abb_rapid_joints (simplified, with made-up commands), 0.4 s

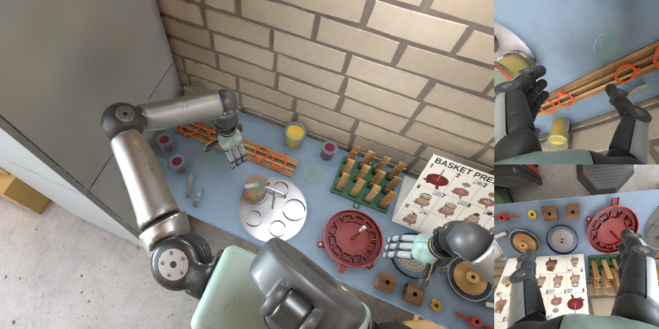R joints 143 63 -127 142 -80 23 73, 351 -291 267, -1 0 -100, 0 100 0, 126, tips 0 -75 145, 23 74 147, 0 74 147, -23 74 147. L joints 111 54 -127 103 -68 8 14, 505 347 123, -1 0 -100, 55 84 -1, 94, tips 0 56 145, 23 -54 147, 0 -55 147, -23 -54 147. Torso joints 779. Base. Camera 8 40 1291, 37 18 -91, 41 -91 -1
T_ROB_R: MoveAbsJ [142.7,62.5,-127.1,141.6,-79.9,22.7,73.4], v10, fine, tool0;
T_ROB_R: g_MoveTo 126.1;
T_ROB_R: Set_thumb [0.0,-75.3,145.1];
T_ROB_R: Set_index [23.0,73.6,146.7];
T_ROB_R: Set_middle [0.0,73.6,146.7];
T_ROB_R: Set_ring [-23.0,73.6,146.7];
T_ROB_L: MoveAbsJ [110.9,53.6,-127.2,103.4,-68.0,7.7,14.1], v10, fine, tool0;
T_ROB_L: g_MoveTo 93.7;
T_ROB_L: Set_thumb [0.0,56.3,144.8];
T_ROB_L: Set_index [23.0,-54.3,146.8];
T_ROB_L: Set_middle [0.0,-55.1,146.9];
T_ROB_L: Set_ring [-23.0,-54.1,147.0];
Set_torso [778.9];
Set_base [0.0,0.0,0.0];

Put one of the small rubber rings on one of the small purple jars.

T_ROB_L: MoveAbsJ [108.4,53.2,-127.1,96.5,-67.0,8.4,-8.7], v100, fine, tool0;
T_ROB_L: Set_thumb [0.0,57.3,144.9];
T_ROB_L: Set_index [23.0,-54.6,146.8];
T_ROB_L: Set_middle [0.0,-54.7,146.9];
T_ROB_L: Set_ring [-23.0,-54.4,147.0];
Set_base [0.0,0.1,0.0];
